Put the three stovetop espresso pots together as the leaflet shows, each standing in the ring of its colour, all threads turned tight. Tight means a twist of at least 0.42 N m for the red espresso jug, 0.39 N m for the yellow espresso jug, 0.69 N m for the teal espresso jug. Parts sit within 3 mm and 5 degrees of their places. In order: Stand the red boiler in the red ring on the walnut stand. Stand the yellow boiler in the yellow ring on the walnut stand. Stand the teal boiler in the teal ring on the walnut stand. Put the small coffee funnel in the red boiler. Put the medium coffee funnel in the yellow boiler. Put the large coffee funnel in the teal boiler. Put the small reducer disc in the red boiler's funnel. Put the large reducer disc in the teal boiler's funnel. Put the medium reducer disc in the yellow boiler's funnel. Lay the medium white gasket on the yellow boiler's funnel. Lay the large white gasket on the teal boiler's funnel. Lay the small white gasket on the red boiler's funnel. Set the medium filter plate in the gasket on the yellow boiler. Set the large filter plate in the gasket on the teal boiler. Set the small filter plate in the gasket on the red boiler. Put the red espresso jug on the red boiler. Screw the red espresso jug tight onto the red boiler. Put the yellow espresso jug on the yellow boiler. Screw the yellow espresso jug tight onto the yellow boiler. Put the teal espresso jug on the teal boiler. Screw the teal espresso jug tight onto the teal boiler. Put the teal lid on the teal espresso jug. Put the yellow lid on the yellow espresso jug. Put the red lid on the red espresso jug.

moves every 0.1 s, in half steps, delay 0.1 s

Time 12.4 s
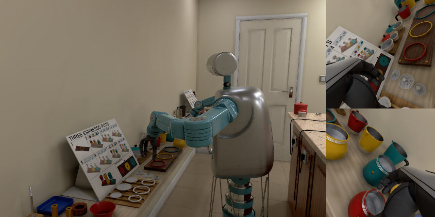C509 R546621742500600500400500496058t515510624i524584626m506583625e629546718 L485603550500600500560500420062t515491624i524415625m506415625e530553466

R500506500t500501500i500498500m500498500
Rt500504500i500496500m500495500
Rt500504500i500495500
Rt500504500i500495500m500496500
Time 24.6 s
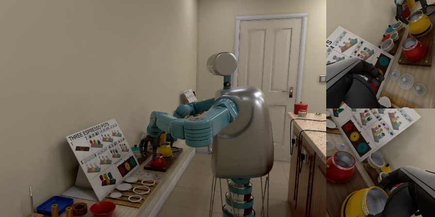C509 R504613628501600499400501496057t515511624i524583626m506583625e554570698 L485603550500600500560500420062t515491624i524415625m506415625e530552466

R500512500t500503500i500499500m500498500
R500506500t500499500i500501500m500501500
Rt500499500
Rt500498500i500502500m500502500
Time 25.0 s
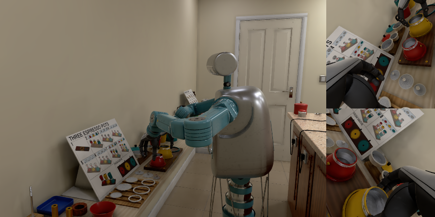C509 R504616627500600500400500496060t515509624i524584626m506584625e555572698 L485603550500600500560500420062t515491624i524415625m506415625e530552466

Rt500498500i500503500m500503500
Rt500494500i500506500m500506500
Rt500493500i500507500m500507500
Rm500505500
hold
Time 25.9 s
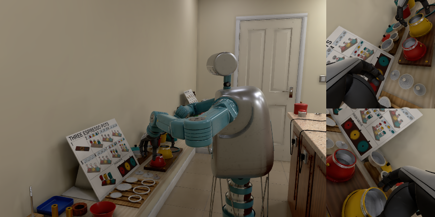C509 R504613628500600500400500496076t515501624i524592626m506592625e554571698 L485603550500600500560500420062t515491624i524415625m506415625e530552466

R507444578t500496500i500504500e551454558
R511474607e586468571
R515496622e606476570
R514506627
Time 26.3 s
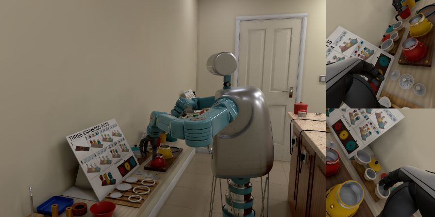C509 R506603643500600500400500496087t515496624i524598626m506598625e565562709 L485603550500600500560500420062t515491624i524415625m506415625e530552466

R514508627
R513508627
R513508627
R514508627
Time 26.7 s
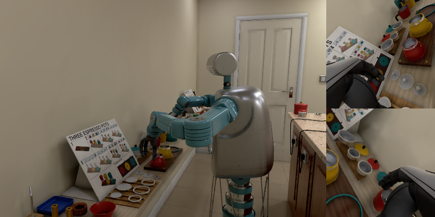C509 R509604671500600500400500496087t515496624i524598626m506598625e589558720 L485603550500600500560500420062t515491624i524415625m506415625e530552466

R514508627
R514508627500502500500
R513508627
R513508627
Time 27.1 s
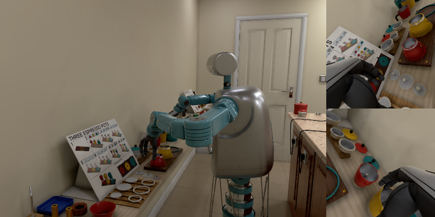C509 R513606698500600499400500497087t515496624i524598626m506598625e606554721 L485603550500600500560500420062t515491624i524415625m506415625e530552466

R514510625
R512512621
R511516600
R508520567
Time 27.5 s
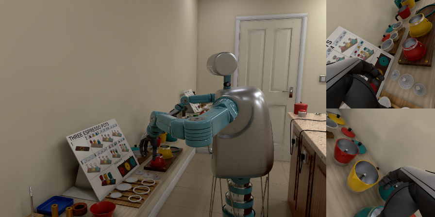C509 R516608725500600499400500497087t515496624i524598626m506598625e611552721 L485603550500600500560500420062t515491624i524415625m506415625e530552466

R504516535
R500508513
R499502503
hold
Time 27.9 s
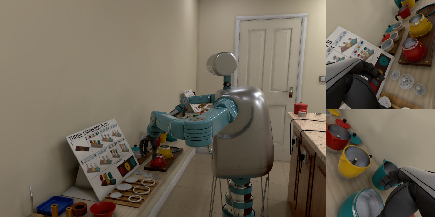C509 R517611735500600499400500497087t515496624i524598626m506598625e610553721 L485603550500600500560500420062t515491624i524415625m506415625e530552466

hold
R502512499503500501500
R504524499t500502500i500498500m500497500
R503530497t500508500i500492500m500491500
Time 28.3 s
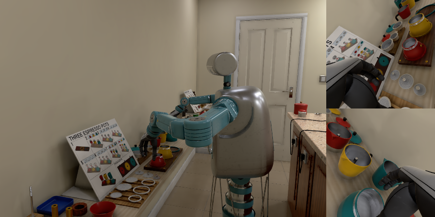C509 R517613735500600500400500497087t515496624i524598626m506598625e610554721 L485603550500600500560500420062t515491624i524415625m506415625e530552466

R499528498t500511500i500489500m500489500
R500518500t500505500i500499500m500498500
Rt500499500i500501500m500499500
Rt500504500i500499500m500498500
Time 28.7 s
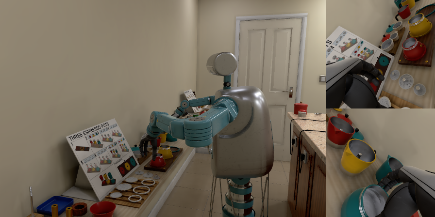C509 R517617735500600500400500497072t515504625i524591626m506590625e610555721 L485603550500600500560500420062t515491624i524415625m506415625e530552466

R500502500t501512500i499492500m500492500
Rt501520499i499489500m500489499
Rt501520499
R500498500t501521499i499490500m500489499 L499500503
R500480500t501520499 L496502518500498500500
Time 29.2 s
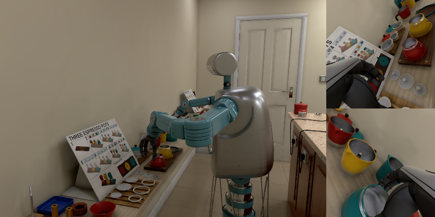C509 R517618735500600500400500497067t515506625i524588626m506588625e610555721 L485603550500600500560500420062t515491624i524415625m506415625e530552466

R500456500t500519499 L492504537500496500500
R499420498 L490508565500492500500
R498394488 L486512590501490502500
R498394460t501518499 L481516605501488502500
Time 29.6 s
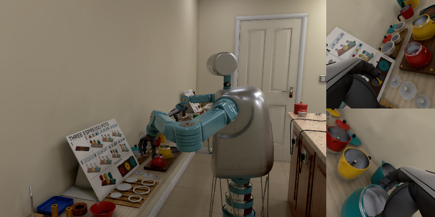C509 R517605734500600501400500497067t515506625i524588626m506588625e611553721 L483604561500600500563500423062t515492624i524415625m506415625e523558471

R498412426i500491500 L481516611500488500500
R499450398m500490499e506484500 L482516613500488500500e430546611
R499484381 L481516616501488502500e440536616
R498502373 L481516616501488502500e452530618
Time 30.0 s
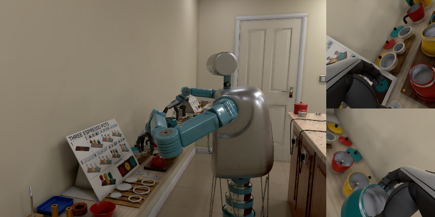C509 R517591717500600501400500497067t515506625i524588626m506588625e613549721 L479608585501600500570499429062t515492624i524415625m506415625e506570493

R498508371 L481516616501488502500e462526618
R496510372 L480516614501488502500e473520618
R498510373 L480516614501488502500e483514617
R498512373498498501500 L482518607501488502500e494508611
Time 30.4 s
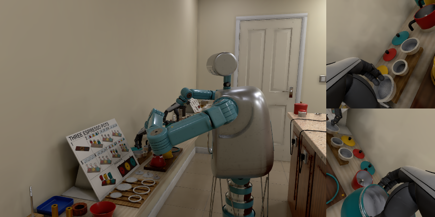C509 R516592689500600501400500497067t515506625i524588626m506588625e607550722 L475611610500600500576500436062t515492624i524415625m506415625e498576519

R498520377 L484522597501490502500e502506599
R498542396 L487524571503492501500
R499564422 L492524541
R499564458 L495516517501498502500
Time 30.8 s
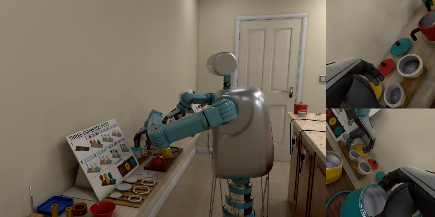C509 R515600665499600501400499496067t515506625i524588626m506588625e591555720 L472616629500600500581500441062t515492624i524415625m506415625e498577540

R501550485
R500526500 L500500500
R501508502 L500500500
hold
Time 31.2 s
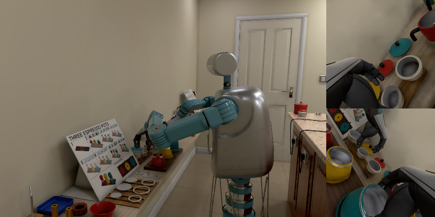C509 R515609662499600500400499496067t515506625i524588626m506588625e588561719 L472617630499600500581501442062t515492624i524415625m506415625e498578543

R500498500
hold
hold
hold
R497498499
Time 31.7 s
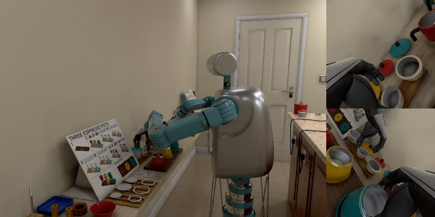C509 R515609662500600500400500496067t515506625i524588626m506588625e588561719 L472617630499600500581501441062t515492624i524415625m506415625e498578543

hold
hold
hold
hold
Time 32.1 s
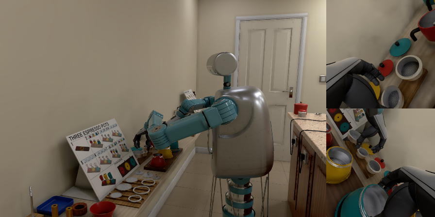C509 R515609662500600500400500496067t515506625i524588626m506588625e587561719 L472617630499600500581501441062t515492624i524415625m506415625e498578543

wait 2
R501508502501500497500e496496499 L499512498499500498500
R502518499e495500498 L499524498
R502520499502500499500 L499528498
R502518499t500513500i499494500m500493499 L502524499t500497500i500503500m500503500
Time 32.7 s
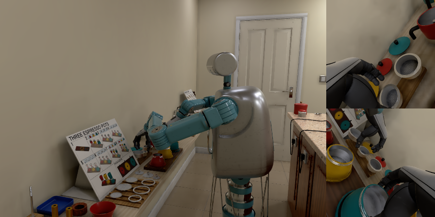C509 R515611662501600501400501496067t515506625i524588626m506588625e587561718 L472620630500600500581500441062t515492624i524415625m506415625e499579542

R500512500t500504500i500498500m500497500 L502518499t500495500i500505500m500505500
R498506501t500499500i500501500m500501500 Li500505500
Rt500499500i500502500m500502500 Lt500495500i500505500m500505500
Rt500499500i500502500m500503500 L500502500t500496500i500505500m501505500
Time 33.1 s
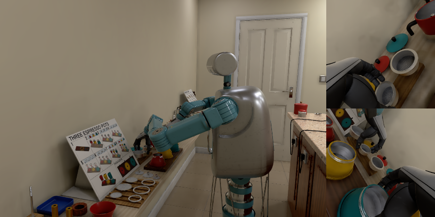C509 R515613662500600502400500496069t515504625i524588626m506588625e587562718 L472623630500600500581500441054t515488624i524419625m506419625e500580542

Rt500499500i500503500m500503500 Lt500496500i500504500
Rt500495500i500506500m500506500 Lt500499500i500501500m500500499
Rt500492500i500506500m500507500 Li500499500m500499500
Rt500494500i500505500m500505500
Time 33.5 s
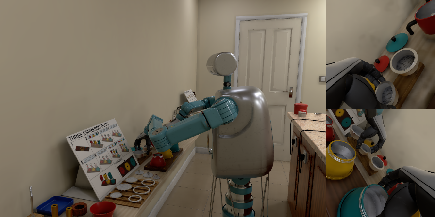C509 R515613662500600502400501496076t515502625i524592626m506592625e587563718 L472624630500600500581500442049t515486625i524423625m507422625e500581542

R502500499 Lt500498500m500501500
Ri499501500 Li500501500
hold
Lm500502500
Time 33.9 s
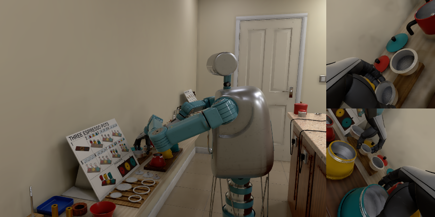C509 R515613662500600502400500496087t515496625i524597626m506597625e587563718 L472624630500600500581500441049t516486625i524422625m507421625e500581542

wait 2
Lm500501500
R500498500 L500496500
R500480500 L500486500
R495460498t500502500i500498500m500498500 L500472500
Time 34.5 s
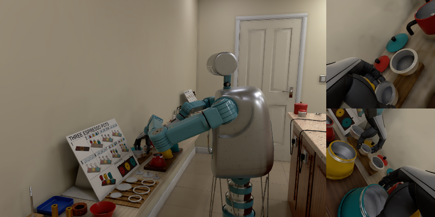C509 R515613662501600501400501496087t515496625i524597626m506597625e587563718 L472623630500600500581500441049t516486625i524422625m506422626e500581542

R461460487500502500500t500504500i500496500m500495500 L499454498
R421472471t500504500 L502442493502502499500
R394492460499502498500t500504500i500497500m500495500 L522442466501508497500
R384508455498504501500t500504500i500497500e397510446 L546446434499512498500e488480432
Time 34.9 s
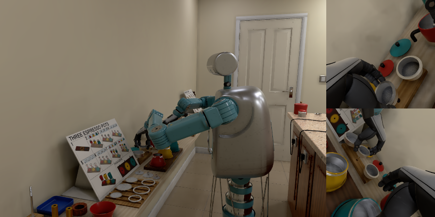C509 R507606659501600501400501497079t515499625i523594626m506593625e578561716 L472614629500600501581500441049t516486625i524422625m506422626e498577542

R384520455t500501500i500501500m500499500 L561452416498514501500
R394528460t500501500i501500500m500499500 L565460410500516500500
R431538474501502502500 L566468408499518498500t500498500i500501500m500501500
R468540488i500499500 L563476411497518499500
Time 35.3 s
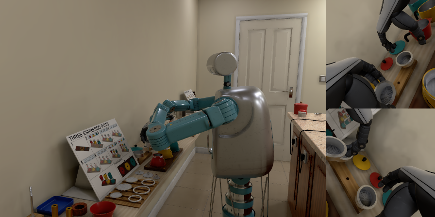C509 R482609650501600500400501499075t515502625i524593626m506591625e557564703 L483604613500600501574501433048t516485625i524422625m506422625e497574525

R490526497t500501500 L550502433497514499500m500501500
Ri500501500m500499500 L532532459499508498500i500502500
L515544482t500498500m500501500
Ri500499500m500501500 L504540494
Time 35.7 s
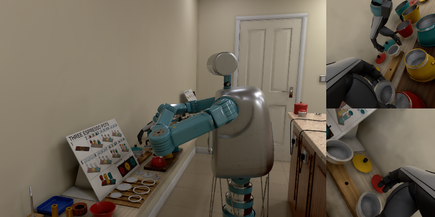C509 R478615648501600501400501499073t515503625i524592626m506590625e555567700 L494604598500600501567501426047t516485625i524423625m506423626e500575509

Ri500501500m501500500 L500524500m500501500
hold
Rt500501500i500501500m500499500 L500500500
hold
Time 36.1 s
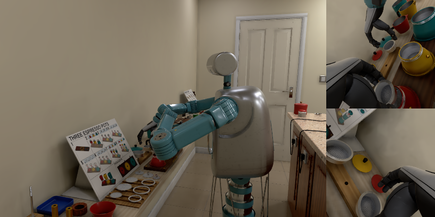C509 R478615648500600501400500500074t515503625i524593626m507590625e555567700 L494609597500600500567500426046t516485625i524423625m506423626e502578508

R500502500 L500502500497500499500
R499512503498500501500 L500510500495500498500
R499524503 L502520499492500495500
R499528503 L502524499e498500505
R500524500t500501500m500498500 L502522499
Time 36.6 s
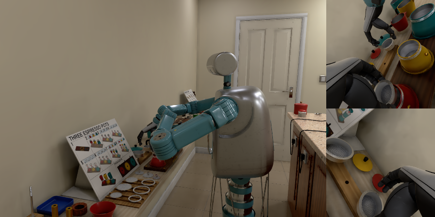C509 R478617649500600500400500500073t516504625i524593626m506589625e556569700 L494611597502600497567496426046t516485625i524423625m506423626e502578509

R499516498t500507500i500494500m500495500 L500512500t500499500
Rt500509500i500490500 L500506500t500501500i500499500m500499500
R500502500t500504500i500490500m500495500 Lt500502500i500498500m500498500
Rt500503500i500497500m500495500 Lt500502500i500497500m500497501
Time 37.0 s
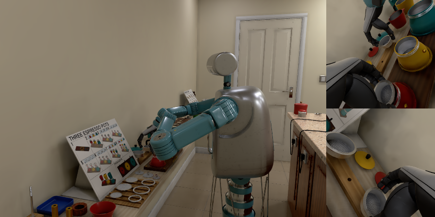C509 R478621648500600500400500500063t516509625i524588626m506585626e556570699 L495614597503600496567495426046t516485625i524424625m506424625e502578509

Rt499498500i500496500m500500499 Lt500503500i500497500m500496501
Rt500501500i500501500 Lt500506500i500494500m500491501
Rm500501500 Lt500508500i500491500m500485501
Rm500499501 Lm500483500
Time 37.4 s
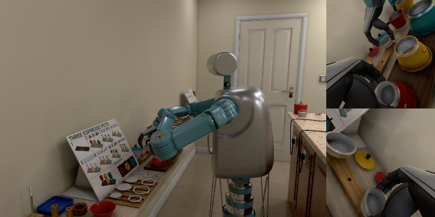C509 R478621648500600500400500500060t515509625i524583626m506584625e556570699 L495614597503600496567496426052t515488625i524420625m506423625e502578509

Lm500491500
R500500500m500499500 Lm500500499
L500490500t500494500i500506500m500508500
L499472498500502500500t500489500i500512500m500512500
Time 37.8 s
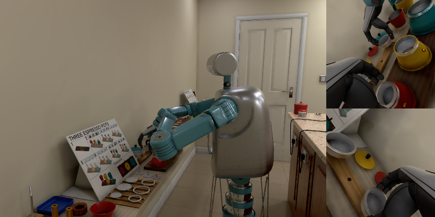C509 R478621649500600500400500500060t515509625i524585626m506584626e556570699 L495615597503600496567495426069t515495625i524412625m506408625e502578509

R500492500 L500468472500506500500i500512500m500512500
R500478500 L500480430503514501500t500490500i500512500m500512500
R499460498e496476506 L498496396505522502500t500491500i500512500m500512500
R501444497e494468507 L498508379505526502500t500490500i500505500m500512500
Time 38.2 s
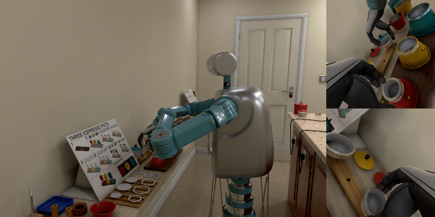C509 R478619649500600500400500500060t515509625i524585626m506584626e556570700 L494610590502600496563496423045t515484625i524425625m506422625e503575501

R516434490e496468508 L499526386503524501500t500491500i500506500m500505500
R540428470e498470507 L499544398503522501500t500495500m500505500
R563434451500498500500e495474504 L498552426503516501500t500499499i500502500m500501500
R579446437e491480499 L500552464t500498499i499502500m500503500
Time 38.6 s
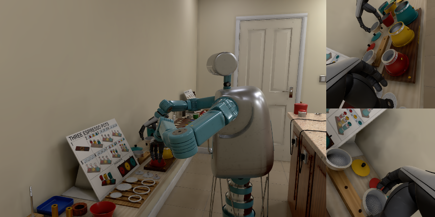C509 R482606646500600500400500500060t515509625i524585626m506584626e555563701 L494615566500600499548499412025t516474625i524434626m506432625e521564474

R588462432499496498500e486486490 L499538492i499500500m500501500
R588472432
R570498447502496499500 L500504500
R535534472502498499500 Li501500500
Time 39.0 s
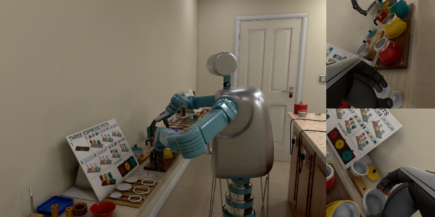C509 R500596631499600499400499497060t515509625i524585626m506584626e552560700 L494623562500600500545500411022t516472624i523435626m506435625e525564471

R510554492
R502552499
R502536499
hold
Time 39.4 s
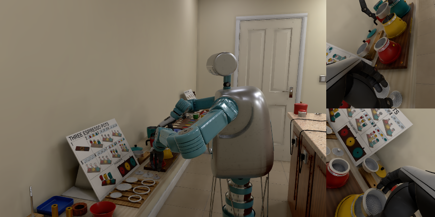C509 R504605628500600500400500497060t515509625i524585626m506584626e552565698 L494623562500600500546500411022t516472624i524435626m506435625e525564471

hold
R498500501
hold
R500504500496500501500
